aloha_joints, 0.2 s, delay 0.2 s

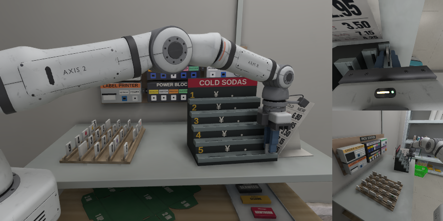R joints 57 73 35 0 73 19, 476 -632 49, 0 0 -100, -97 -25 0, 19. Torso joints 494. Camera -226 -404 337, 96 15 -24, 15 -99 -1
[0.989, 1.268, 0.607, -0.003, 1.270, 0.333, 0.17, 0.494]

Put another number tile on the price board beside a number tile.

[0.989, 1.248, 0.606, -0.003, 1.290, 0.333, 0.17, 0.494]
